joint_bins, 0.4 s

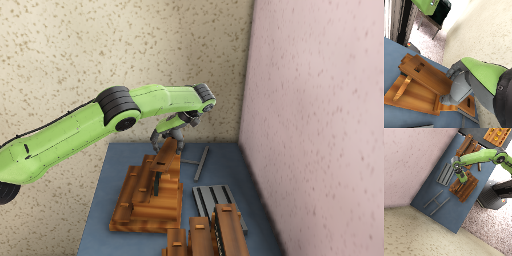R joints -41 134 54 93 53, 491 -448 237, 12 0 -99, -10 99 -1, 48, tips 15 15 124, 24 78 125, 6 78 125, -10 43 56. Torso joints 527. Base. Camera -429 -810 800, 86 26 -44, 31 -95 4

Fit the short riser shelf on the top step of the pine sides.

117 130 118 147 96 89 128 128 128 128 128 128 128 128 128 128 128 128 128 128 128 128
